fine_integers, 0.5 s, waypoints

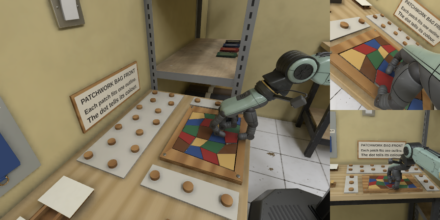R 499 -28 2, 4 8 -100, 97 -25 2, 21, tips 23 29 129, 23 83 130, 8 54 76, -13 52 67. Base. Camera 696 404 384, 2 -85 -53, -100 1 -4
49900,-2751,217,-24468,-18992,-1246,2090,2273,2853,12908,2271,8259,13017,795,5446,7582,-1347,5190,6710,0,0,0

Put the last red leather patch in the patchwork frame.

49837,-2739,152,-24473,-18992,-1108,2134,2273,2751,12914,2275,8359,13021,797,5455,7584,-1344,5194,6702,9,0,4
